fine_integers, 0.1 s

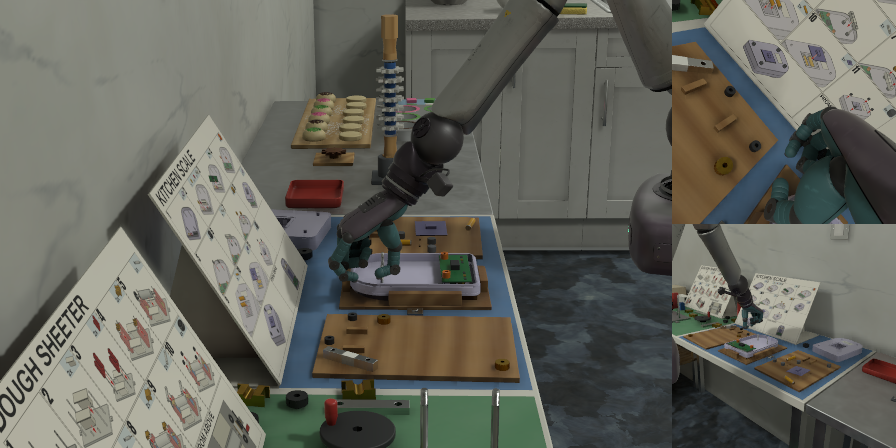R 514 277 53, 0 -1 -100, 84 54 -1, 13, tips 17 27 106, 17 67 107, 7 44 74, -10 40 66, -21 39 59. Base. Camera 60 1636 641, 33 -89 -33, -94 -34 -2
51386,27665,5274,15074,27553,-121,1301,1729,2735,10610,1741,6692,10738,662,4379,7404,-952,4009,6596,-2090,3926,5943,0,0,0

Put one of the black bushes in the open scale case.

52583,31216,3025,13495,28335,-98,1305,1730,2742,10699,1741,6697,10733,662,4381,7415,-954,4015,6594,-2069,3924,5958,4,4,0
